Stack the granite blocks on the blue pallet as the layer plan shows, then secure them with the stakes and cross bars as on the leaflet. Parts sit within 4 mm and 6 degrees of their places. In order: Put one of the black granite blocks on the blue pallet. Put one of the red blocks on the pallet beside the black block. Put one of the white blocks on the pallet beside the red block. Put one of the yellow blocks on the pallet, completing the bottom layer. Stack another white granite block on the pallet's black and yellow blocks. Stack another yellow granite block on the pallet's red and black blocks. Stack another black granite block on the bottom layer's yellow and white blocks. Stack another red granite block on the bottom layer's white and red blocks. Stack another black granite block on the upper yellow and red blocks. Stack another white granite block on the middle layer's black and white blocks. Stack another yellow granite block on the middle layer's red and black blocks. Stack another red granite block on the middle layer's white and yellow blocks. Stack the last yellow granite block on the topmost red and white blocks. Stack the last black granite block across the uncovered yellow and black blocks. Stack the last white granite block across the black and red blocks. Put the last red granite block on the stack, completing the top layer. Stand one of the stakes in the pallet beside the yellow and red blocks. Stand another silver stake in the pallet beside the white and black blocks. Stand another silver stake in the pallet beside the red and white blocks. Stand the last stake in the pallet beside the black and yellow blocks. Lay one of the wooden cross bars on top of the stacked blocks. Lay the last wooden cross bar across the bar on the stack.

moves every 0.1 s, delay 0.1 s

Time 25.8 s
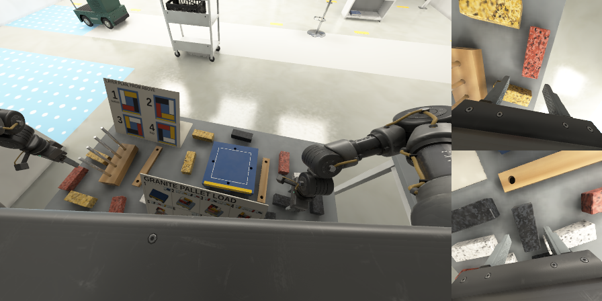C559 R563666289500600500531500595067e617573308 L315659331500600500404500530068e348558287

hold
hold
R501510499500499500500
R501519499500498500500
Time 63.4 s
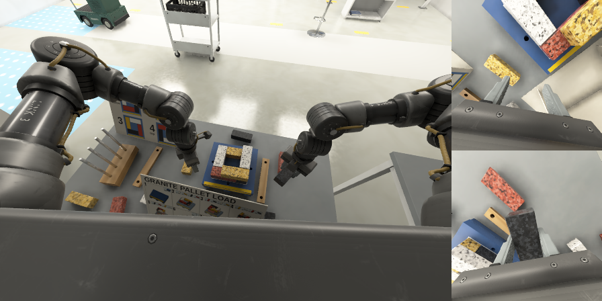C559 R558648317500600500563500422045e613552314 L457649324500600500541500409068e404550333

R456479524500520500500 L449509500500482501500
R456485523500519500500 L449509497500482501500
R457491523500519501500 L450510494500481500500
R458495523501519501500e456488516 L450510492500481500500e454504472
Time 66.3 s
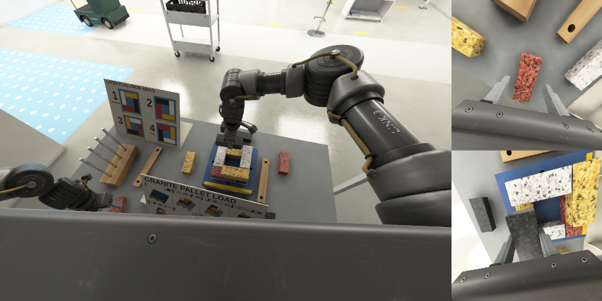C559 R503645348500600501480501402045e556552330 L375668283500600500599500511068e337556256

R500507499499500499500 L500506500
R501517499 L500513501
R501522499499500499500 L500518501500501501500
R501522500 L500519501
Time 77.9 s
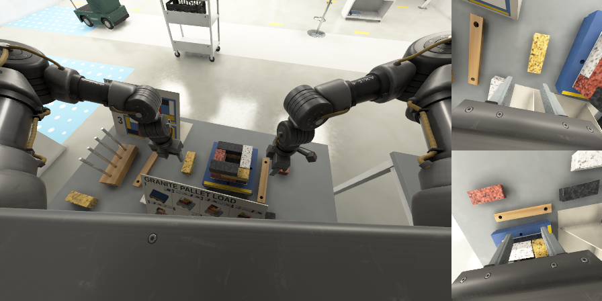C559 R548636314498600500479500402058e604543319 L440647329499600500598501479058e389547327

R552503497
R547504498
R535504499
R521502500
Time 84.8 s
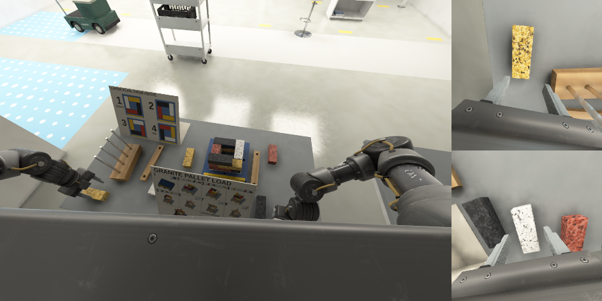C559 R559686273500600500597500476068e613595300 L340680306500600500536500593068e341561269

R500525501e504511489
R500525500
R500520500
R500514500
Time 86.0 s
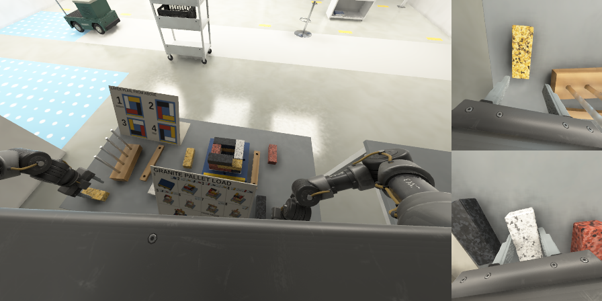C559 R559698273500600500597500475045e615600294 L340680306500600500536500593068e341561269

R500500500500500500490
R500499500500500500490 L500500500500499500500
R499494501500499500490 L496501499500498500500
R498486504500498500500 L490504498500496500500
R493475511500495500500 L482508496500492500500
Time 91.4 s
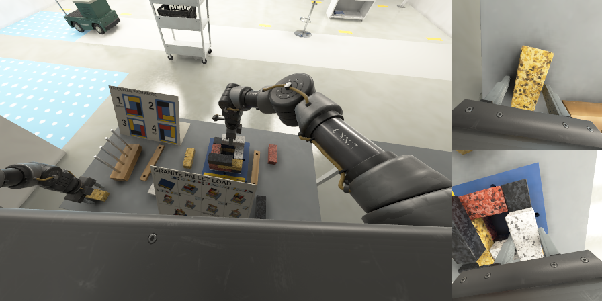C559 R505667366500600500515500599045e540566326 L330699304500600501522499597068e346574276

L500499500500500500460
L500499499500500500460
R500500500 L500499499500500500460
L500500500500500500490
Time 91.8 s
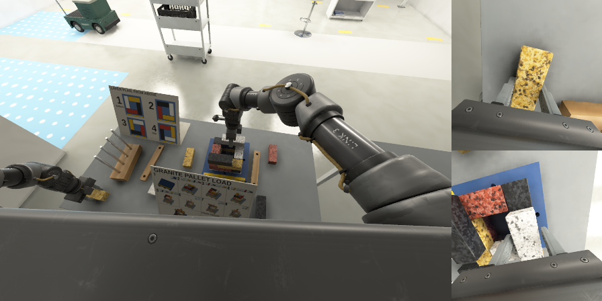C559 R505667366500600500515500599058e540566326 L330698304501600501523499597045e346574276

L500500500500500500490
R501498500 L500499500500500500490
R501493500 L502493500
R502485500500501500500 L505485499500501500500
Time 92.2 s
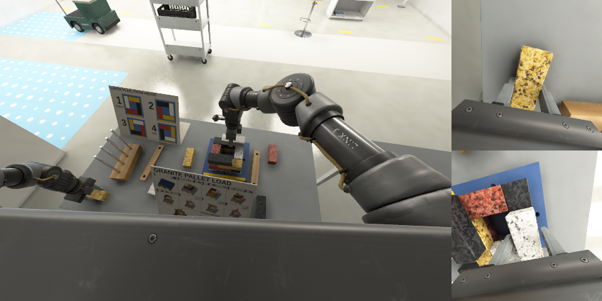C559 R505666366500600500515500599058e541565327 L330698304501600500523500597045e346574276

R508475499500506500500 L514473499500504500500
R516470499500511500510 L525463500500506500500
R524473499500515500500 L536459501500508500500
R528482499500518501500 L543461502500511500500
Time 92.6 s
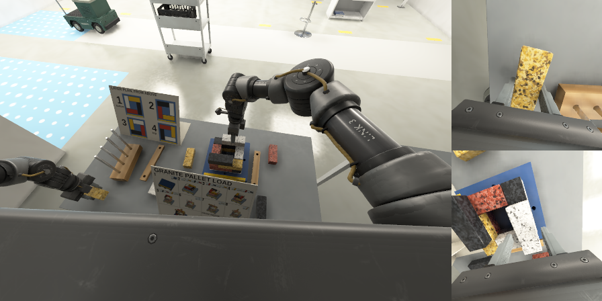C559 R511655366500600500529500596068e551557329 L339685304500600500530500595045e342563269

R529491500500520501500 L547468505500512500500
R528496501500520500500 L549473510500513500500
R527500500499519500500 L549476513500513500500e503493513
R527500499499519500500 L549476516500513499500
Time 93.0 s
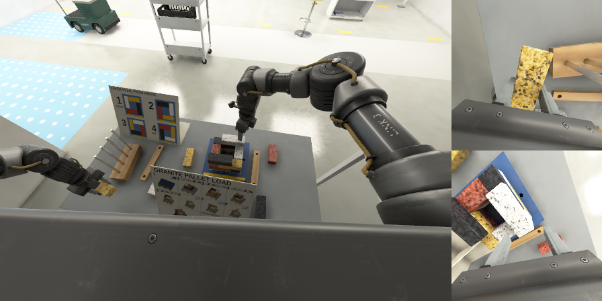C559 R522653366500600500555500583068e563556330 L359673307500600500547500588045e341559269

R529500499500520500500 L550478518500514499500
R529500499500520500500 L550481520500514500500
R529503500500520500500 L550485523500514500500
R528507500500520500500 L550488526500514500500
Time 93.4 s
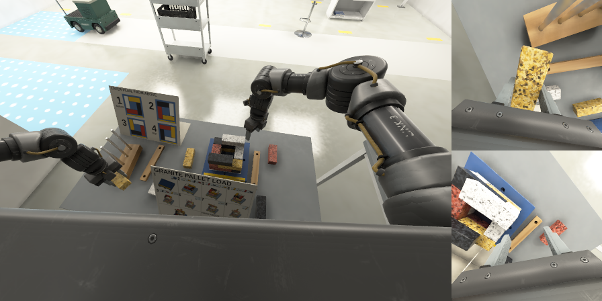C559 R534653366500600500577500564068e574557329 L379666316501600500564499577045e345559281

R528516500500519500500 L549491527500514500500
R528523500500519500500 L548490529500514500500e529500547
R529527499500520500500 L548490529500514500500e532497547
R529527500500520500500 L547489529500515500500
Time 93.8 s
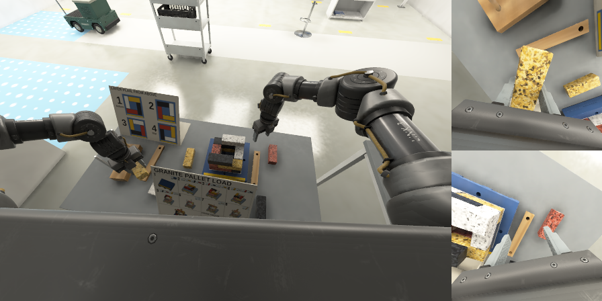C559 R546662366500600500592500539068e583564326 L400662327501600500579500562045e357559300

R528528499500519500500 L547489529500515500500
R528527499500519500500 L547489529501514500500
R528528499500520500500 L547490528501514500500
R528528500501520500500 L547490528501514500500
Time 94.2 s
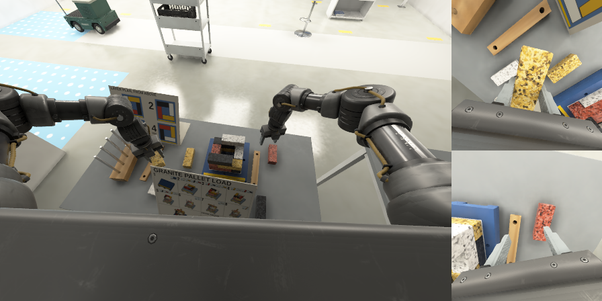C559 R557674365500600499599501511068e588573323 L420659339501600500590500544045e373558316

R527527500501519500500 L548490528500514500500e544494531
R526525500500517500500 L549490526500514500500e545493528
R520519499500513500500 L550489523501514500500e546492525
R512512499500509499500 L550489521501514500500
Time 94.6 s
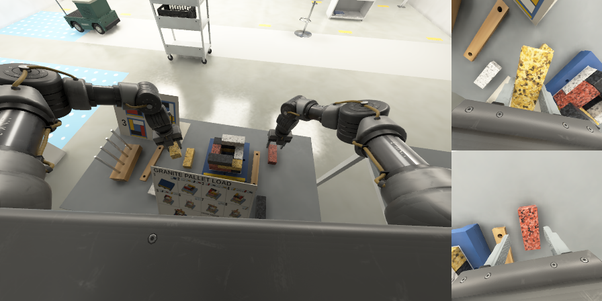C559 R568684365499600499599501486068e590580319 L441655350501600500597500524045e392556328

R505504500 L551489519501514500500
R501501499501501500500 L552490516500514500500
L554491512500514500500
L554493509501514500500
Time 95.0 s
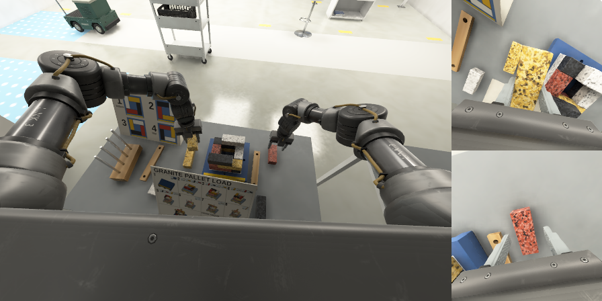C559 R569686365500600500598500482068e591581319 L463652357500600499600500503045e414555335

L551499505501513500500
L545505502501512500500
L531507499501508500500
L518505499500505500500
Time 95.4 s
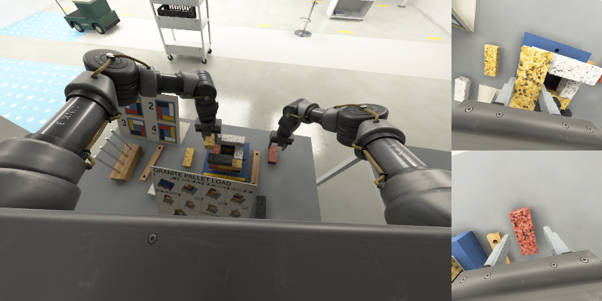C559 R569686365500600500598500482068e590581319 L481654358500600500599500487045e431557336

L508502499
hold
L500498499501500499500
hold
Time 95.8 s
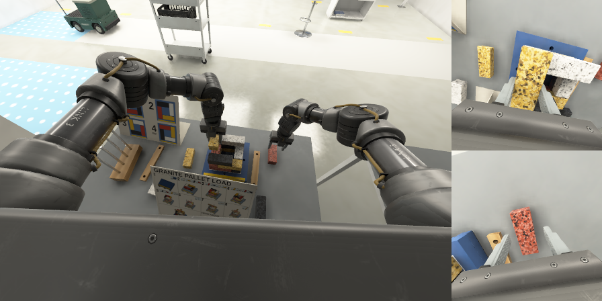C559 R569686365500600500598500482068e591581319 L484655358500600500599500484045e434558336

hold
R497505498500501500500 L499507501500500501500
R494510496 L499516501
R495515496 L500522500
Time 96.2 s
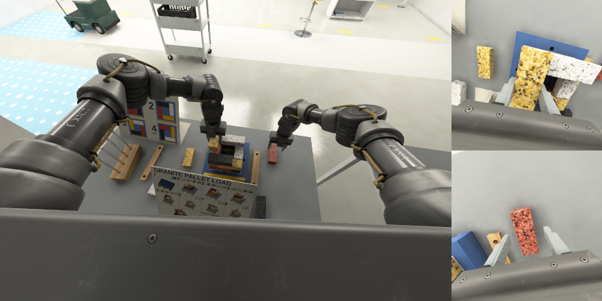C559 R568688365500600500598500482068e589583319 L483658359500600500599500484045e435560336

R499517498 L500521500
R500519499 L501516498
R499519499 L502509497
R500515500 L502504497
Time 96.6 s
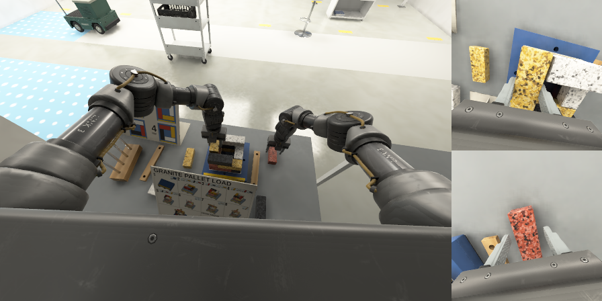C559 R567696364500600500598500482068e584588318 L484666358500600500599500484045e437565335

R500511500 L501502497
R501505500500500499500 L501500498
hold
hold
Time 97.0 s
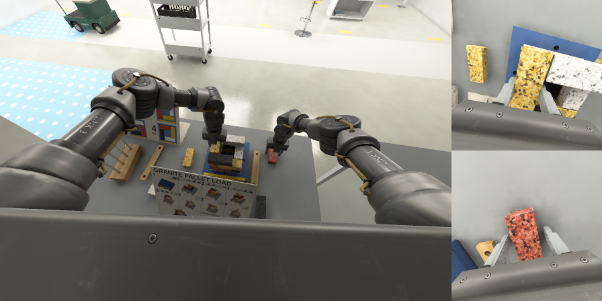C559 R568699364500600500598500482068e581591318 L484667357500600500599500484045e437566335

R500499499500500500460 L500500499500500500513
R500499499500500500460
R500499500500500500460
R500500500500500500460
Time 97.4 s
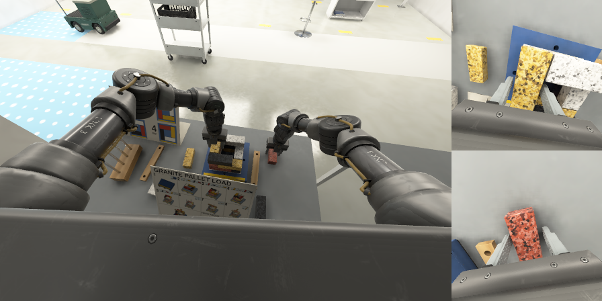C559 R568699364500600500598500482048e581591318 L484667357500600500599500484058e437566335

R499500500500500500460
R500500500500500500490
R499499500500500500490 L500499500
R498495499500500500490 L500494500
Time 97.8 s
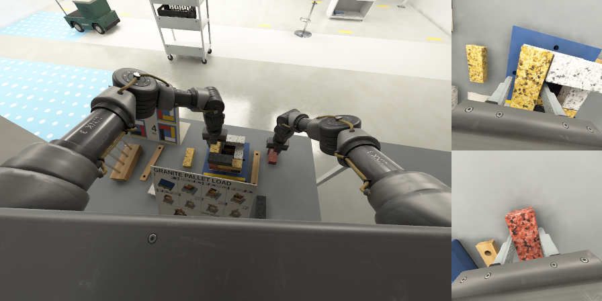C559 R567698364500600500598500482045e581591318 L484667357500600500599500484058e437566335

R495487498 L499487500e497487502
R487475496 L498476500
R479465492 L496469499500500500510
R471460488 L487473498
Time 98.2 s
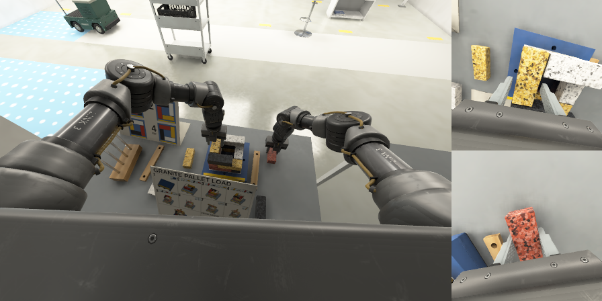C559 R562690362500600500598500482045e587585319 L483658357500600500599500484058e435559336

R468459487 L476482497500499500500
R465459487 L464490496
R465459488499499500500 L456496496499498500500
R465459487 L457506497
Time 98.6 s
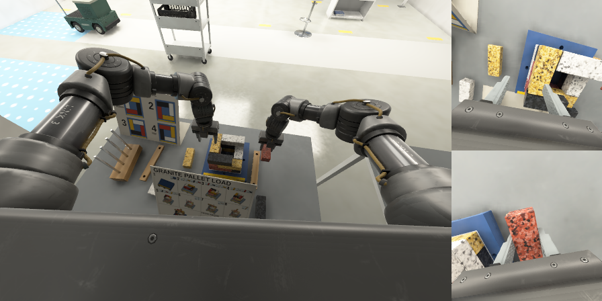C559 R548673357500600500598500482045e589577321 L470653356500600500599500486068e421555336

R465459487e489475510 L464516497500499500500
R466459487e483466513 L470528496500499500500
R466461487500499500500e479463513 L472537497
R466469486e476467511 L472543497500499500500
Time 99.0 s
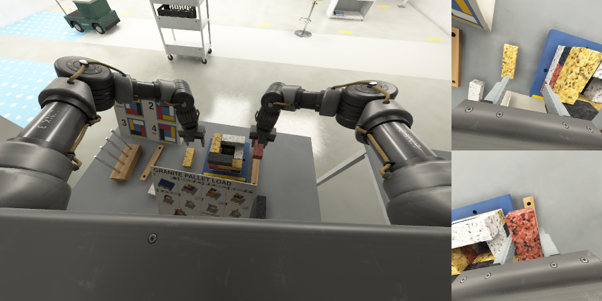C559 R534657352501600501599500483045e583564326 L456664356500600499599500487068e410562334

R464479486e474477508 L472544497
R463492485e471491506 L474540497501499500500
R463502486499499500500e471503503 L476535498501498500500
R472505489e475505502 L484525499
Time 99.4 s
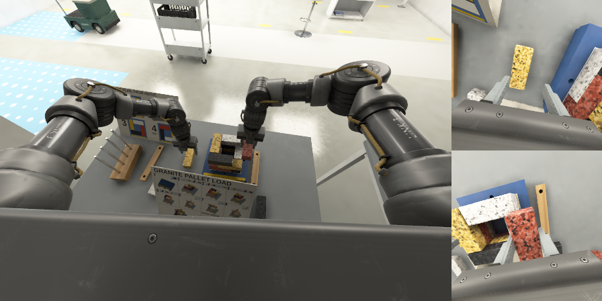C559 R519653346501600500599499484045e571560329 L445681355500600500599500489068e406572330

R482503493 L490515499
R493501496500500501500 L496506499
R499500498
hold
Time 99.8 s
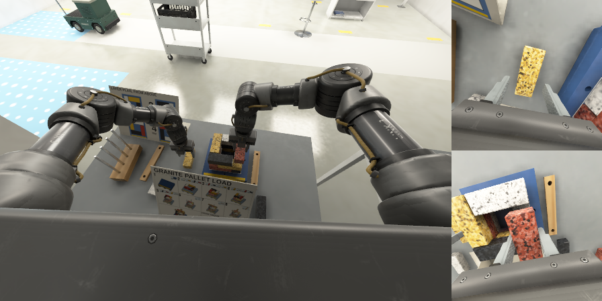C559 R514655345500600500599500484045e567561329 L442685354500600500599500490068e404575329

hold
R499507500 L501507500
R499516499 L501514500
R500522499 L501518500
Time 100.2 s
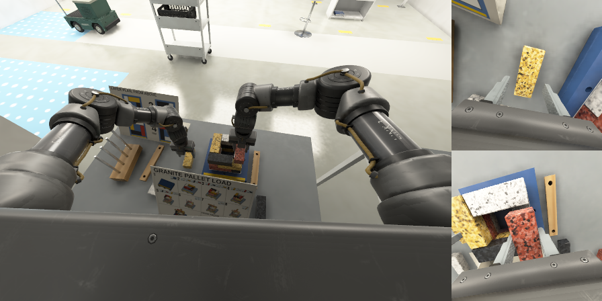C559 R514658345500600500599500484045e567563329 L443688355500600500599500490068e406577329

R500521500500499500500 L501518500
R499516501 L501519499
R498510502 L500517499
R498505502 L499513500
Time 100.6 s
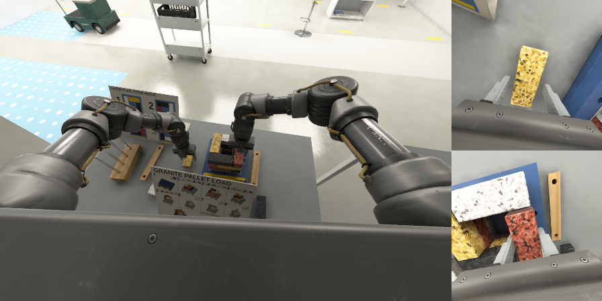C559 R514666345500600500599500485045e564569328 L443696355500600500599500490068e409583327

R498502501 L500509500
hold
hold
hold
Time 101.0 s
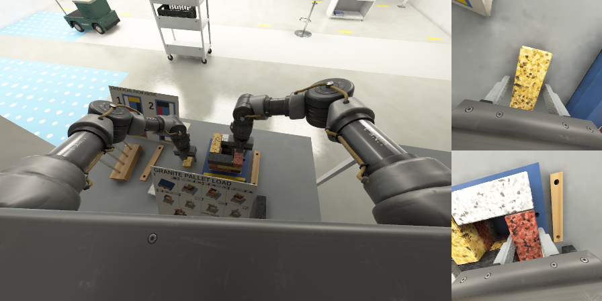C559 R513667346500600500599500485045e564569328 L443699355500600500599500490068e410585327

R500500500500500500513 L500500500500500500460
L500500500500500500460
L500500499500500500460
L500500499500500500460
L500500500500500500460
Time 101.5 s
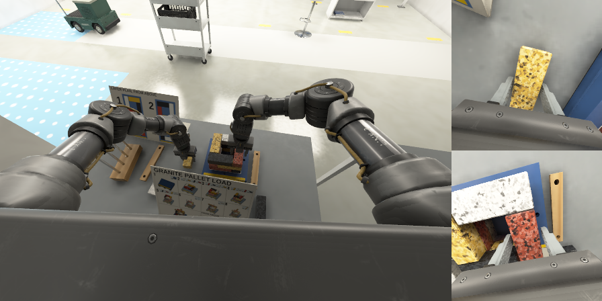C559 R513667346500600500599500485058e564569328 L443699355500600500599500490045e410585327

L500500500500500500490
R501497499 L501496500500500500490
R501490499 L502490500500500500490
R501481498 L506479501
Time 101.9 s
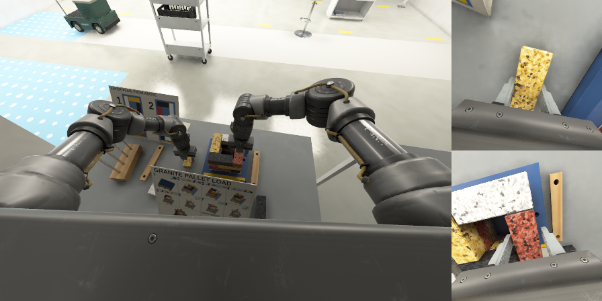C559 R514665345500600500599500485058e564568328 L443697354500600500599500490045e410584327

R502473495 L513467500
R508472487500500500510 L519457499500501500500e500471510
R517477476e523479501 L523451499e503468511
R527485467e529479500 L525450500e506468510
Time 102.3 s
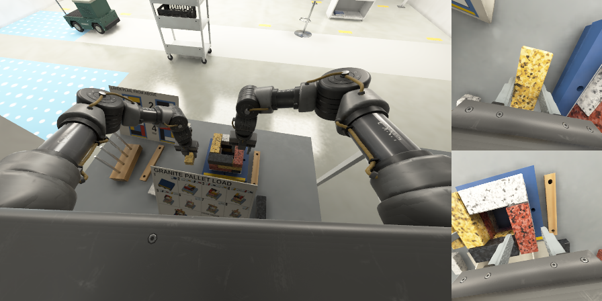C559 R517655340500600500599500485063e571561329 L451681354500600500599500489045e409573331

R535492462e535487497 L526451500e507470508
R537500461e537498494 L526451500e510469508
R535509464 L526452499500501500500e511469507
R532519465 L527456499e514473506
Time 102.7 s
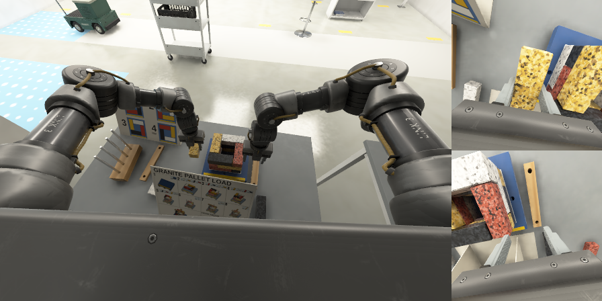C559 R531654325500600500599500485068e585558326 L461661354500600500599500489045e413560334

R529527466 L528464500e520479506
R525532465 L534476500500501500500e529486506
R520534463 L544487500e539494505
R514533460e512539485 L550495499500501500500e546500503
